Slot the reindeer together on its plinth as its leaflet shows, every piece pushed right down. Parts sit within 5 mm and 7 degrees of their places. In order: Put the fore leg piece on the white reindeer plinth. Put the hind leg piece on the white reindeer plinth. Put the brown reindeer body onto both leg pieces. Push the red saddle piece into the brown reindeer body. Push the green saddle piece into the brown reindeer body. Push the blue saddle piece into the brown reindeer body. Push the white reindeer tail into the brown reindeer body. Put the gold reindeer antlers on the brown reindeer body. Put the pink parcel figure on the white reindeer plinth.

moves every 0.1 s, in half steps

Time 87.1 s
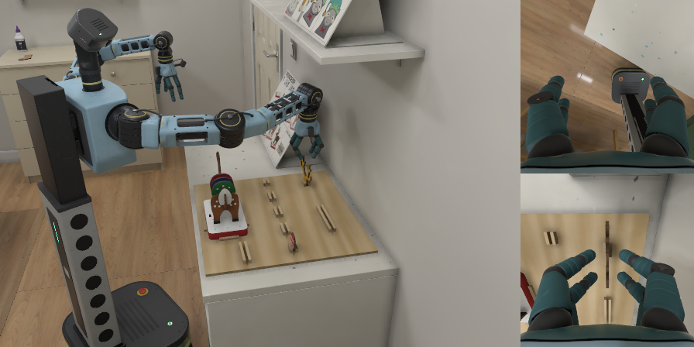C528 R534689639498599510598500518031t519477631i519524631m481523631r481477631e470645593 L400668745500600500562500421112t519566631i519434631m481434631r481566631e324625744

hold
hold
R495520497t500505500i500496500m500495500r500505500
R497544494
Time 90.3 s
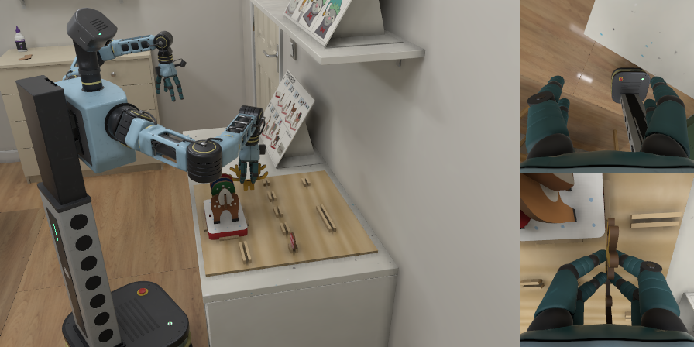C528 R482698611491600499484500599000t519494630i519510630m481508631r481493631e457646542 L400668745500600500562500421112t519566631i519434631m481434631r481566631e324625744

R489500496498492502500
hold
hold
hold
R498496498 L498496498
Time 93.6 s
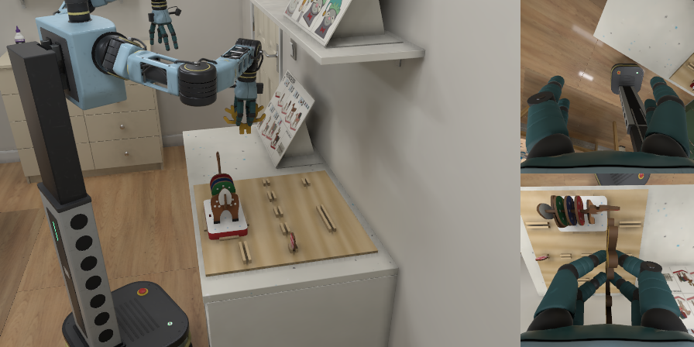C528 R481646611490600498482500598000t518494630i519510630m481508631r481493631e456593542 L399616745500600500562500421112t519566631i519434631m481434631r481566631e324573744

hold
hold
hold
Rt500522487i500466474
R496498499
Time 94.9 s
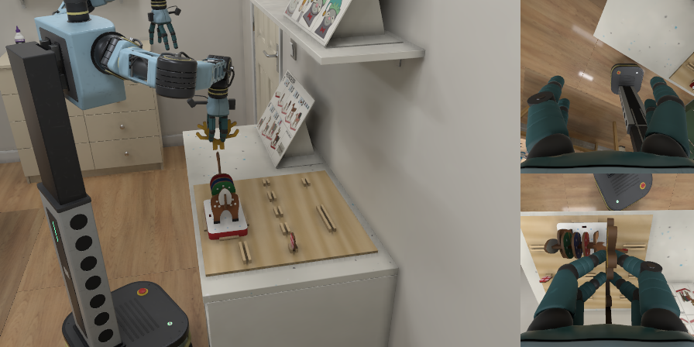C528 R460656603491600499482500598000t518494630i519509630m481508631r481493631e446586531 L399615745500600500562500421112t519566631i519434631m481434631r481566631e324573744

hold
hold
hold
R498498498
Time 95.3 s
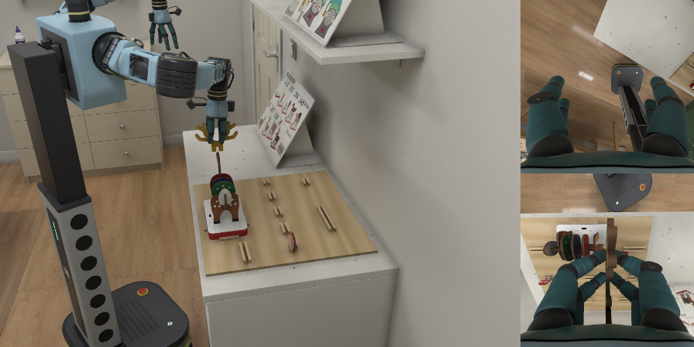C528 R459657602490600499482500598000t518494630i519509630m481508631r481493631e446585531 L400615745500600500562500421112t519566631i519434631m481434631r481566631e324573744

hold
R499502496504496499500
R499506496506494497500
R499512494504494497500
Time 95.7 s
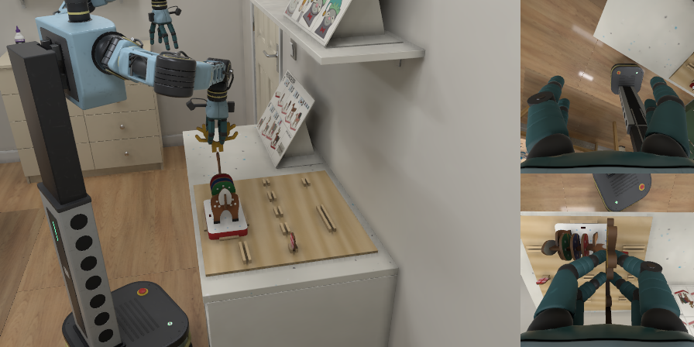C528 R459658602491600500480498598000t518494630i519509630m481508631r481493631e445585530 L400615745500600500562500421112t519566631i519434631m481434631r481566631e324573744

R499516496
R497520496
R498524498
R498528498
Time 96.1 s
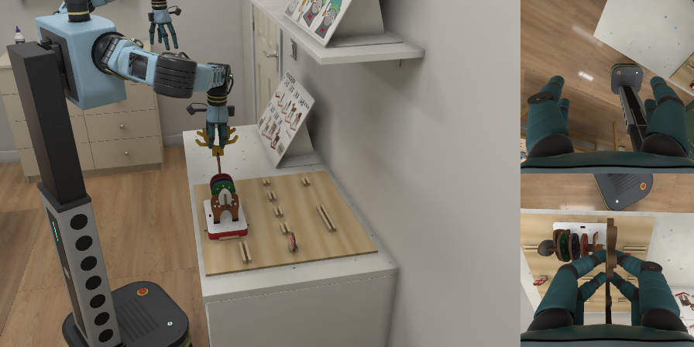C528 R459661602491600500479498598000t518494630i519509630m481508631r481493631e445585530 L400615745500600500562500421112t519566631i519434631m481434631r481566631e324573744

R498530500
R498528498
R498524498t500521488m500464473
R498518498
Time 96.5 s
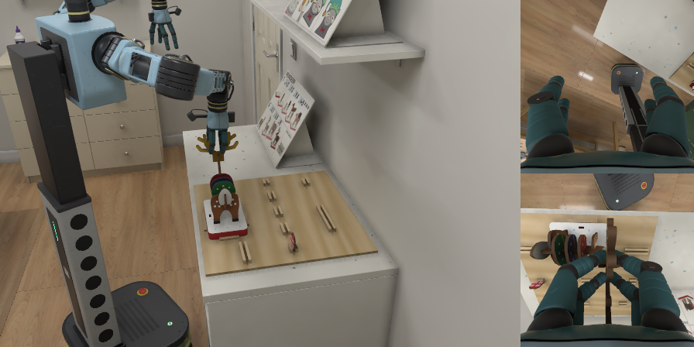C528 R459666602491600500479498598000t519494630i519509630m481508631r481493631e446587531 L400615745500600500562500421112t519566631i519434631m481434631r481566631e324573744

R498514498
R498508500
hold
hold
hold
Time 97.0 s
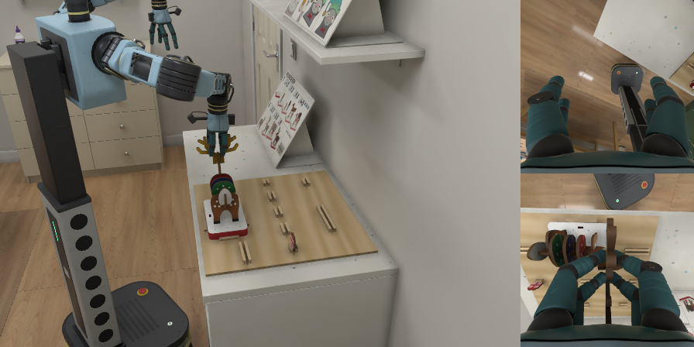C528 R459668602491600500479498598000t519494630i519509630m481508631r481493631e447587532 L400615745500600500562500421112t519566631i519434631m481434631r481566631e324573744

Rt500515493i500476485m500474485r500525485
R498502498t500504498i500494497m500494497r500506497
Rt500498500i500501500m500502500r500498500
R498500498t500496500i500503500m500503500r500496500
R498498498t500492500i500506500m500506500r500493500
R500492498t500479500i500520500m500519499r500480500
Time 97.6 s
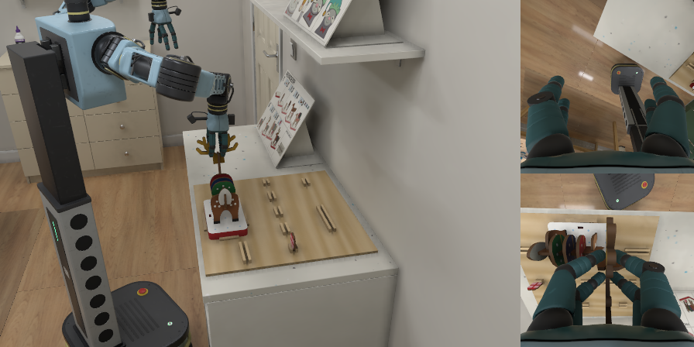C528 R459668602491600500479498598008t519489631i519513630m481512631r481489631e447587532 L400615745500600500562500421112t519566631i519434631m481434631r481566631e324573744

R500468498t500472500i500530500m500529499r500471500
R500438498t500469500i500531500m500531500r500469500
R503400493t500480500i500519500
R509378484502500498500
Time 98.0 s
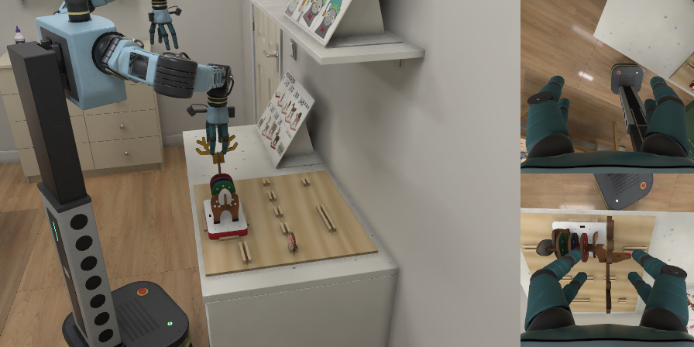C528 R460659602492600500479498598072t519456631i519544631m481543632r481458631e445584530 L400615745500600500562500421112t519566631i519434631m481434631r481566631e324573744

R536400451502500489500i500503500e440458462
R564442417504500477500e417452457
R587488390504502469500
R596518380506502464500
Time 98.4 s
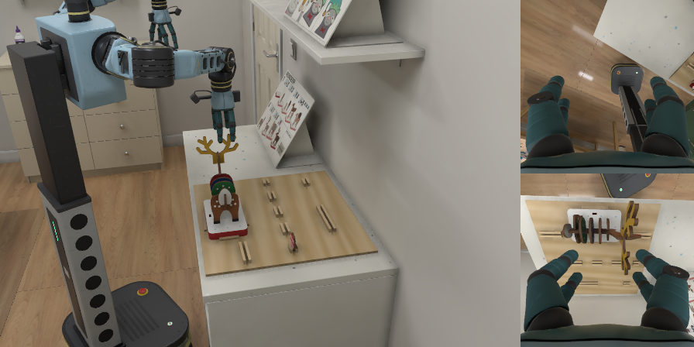C528 R469647591502600503479498598077t519453631i519546631m481547631r481453631e433576523 L400615745500600500562500421112t519566631i519434631m481434631r481566631e324573744

R594544381505502462500
R589566388505502460500
R581590397505502460500e472492491
R574606405505502460500
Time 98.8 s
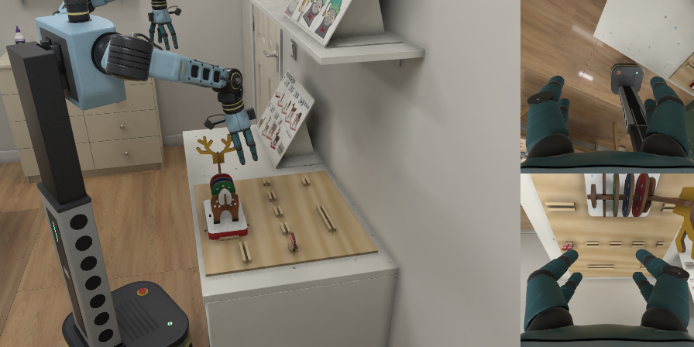C528 R485657573522597506480498598077t519453631i519546631m481547631r481453631e423571521 L400615745500600500562500421112t519566631i519434631m481434631r481566631e324573744

R567616410505502460500
R565620413505502460500
R561622415507502460500
R560622416507502460500
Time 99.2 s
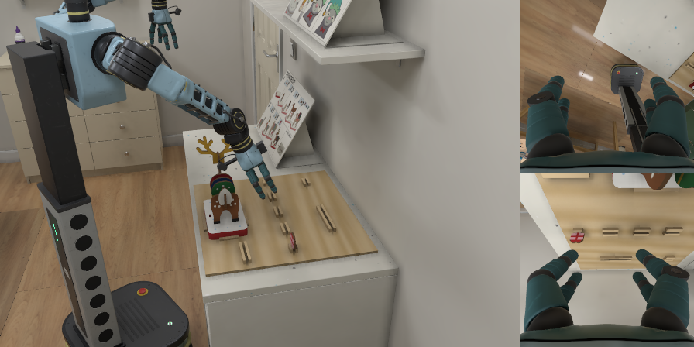C528 R498677558543590509482499598077t519453631i519546631m481547631r481453631e427576521 L400615745500600500562500421112t519566631i519434631m481434631r481566631e324573744

R556620420506500466500
R553612425503500471500
R546588441501500482500
R535560457e527558515
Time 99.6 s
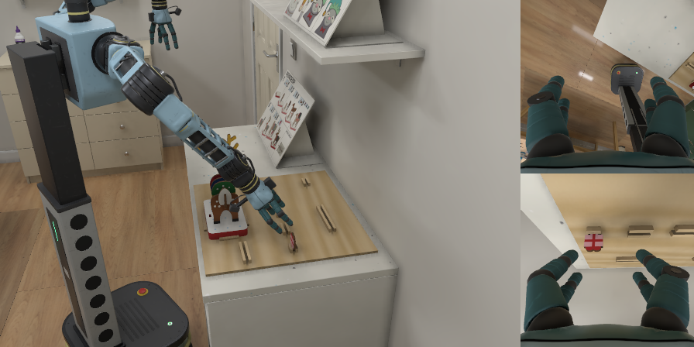C528 R508695545558581511482499598077t519453631i519546631m481547631r481453631e431591522 L400615745500600500562500421112t519566631i519434631m481434631r481566631e324573744

R526540467e541522523
R520530474e550504527
R511520484e541498523
R503512493500500500500e527498515
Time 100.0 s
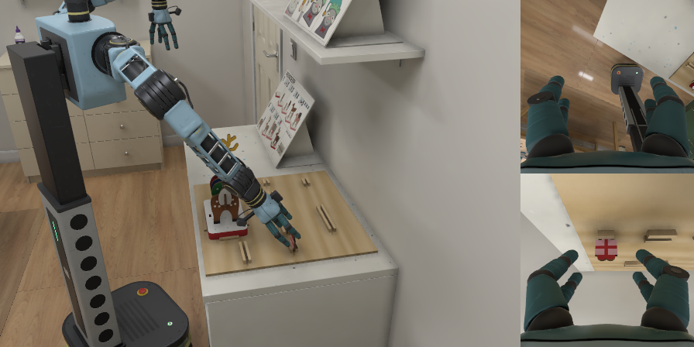C528 R512701540559580511482500598077t519453631i519546631m481547631r481453631e437594525 L400615745500600500562500421112t519566631i519434631m481434631r481566631e324573744

hold
hold
hold
hold
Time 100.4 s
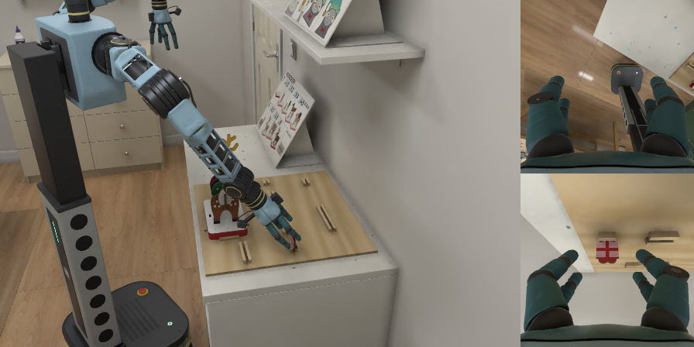C528 R512702540559580511482499598077t519453631i519546631m481547631r481453631e439594526 L400615745500600500562500421112t519566631i519434631m481434631r481566631e324573744

hold
R497518496498500500500t500512500i500488500m500489500r500512500
R496538499
R496552499t500511500i500489500m500489500r500512500
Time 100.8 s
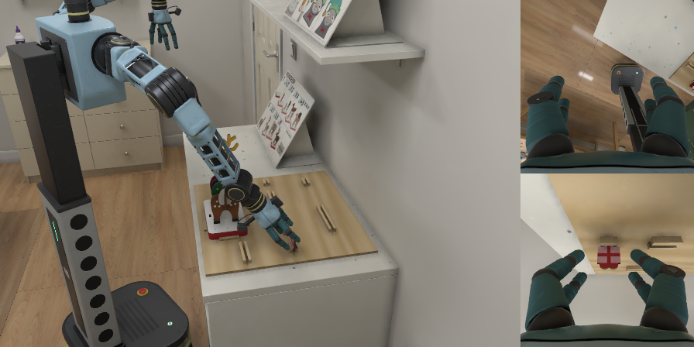C528 R512706540559580510482501598058t519463631i519537631m481539631r481462631e442594528 L400615745500600500562500421112t519566631i519434631m481434631r481566631e324573744

R496552503t500512500i500488500m500489500r500512500
R496538503t500512500i500488500m500488500r500512500
R496520503500502500500t500505500i500493500m500488500r500507500
Rt500504500i500494500m500494500r500505500
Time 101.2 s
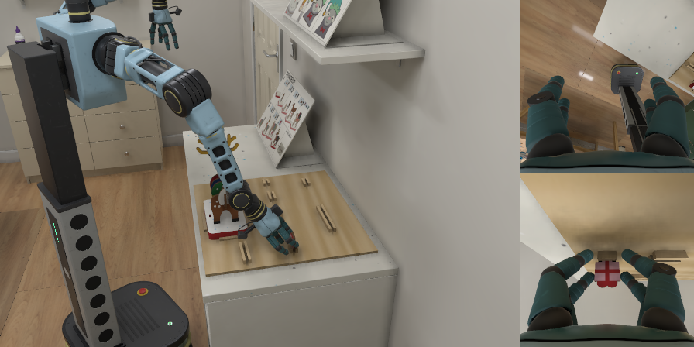C528 R512712540559580511482500598037t519474631i519527631m481526632r481473631e450597535 L400615745500600500562500421112t519566631i519434631m481434631r481566631e324573744

Rt500503499i500497499m500497499r500503499
Rt500508498i500490497m500491497r500511497
Rt500512497i500483495m500484495r500518495
Rt500510497i500485495m500483495r500517495
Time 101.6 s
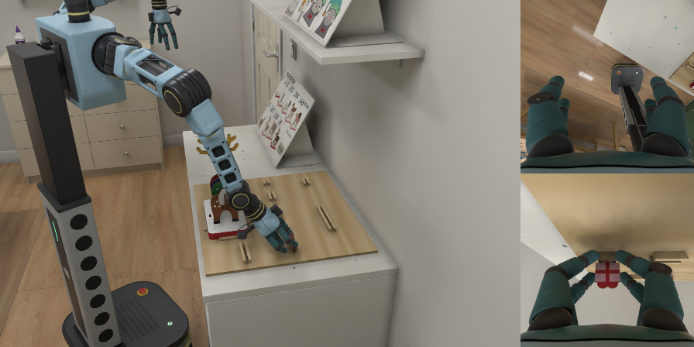C528 R512712540559580510482500598015t519484629i519515628m481525631r481476631e450597536 L400615745500600500562500421112t519566631i519434631m481434631r481566631e324573744

R498494498t500495501i500506502m500498500r500501500
R496468499r500501501
R487442498e445468445
R453428497t500497501m500497500e420452433 Le502496500
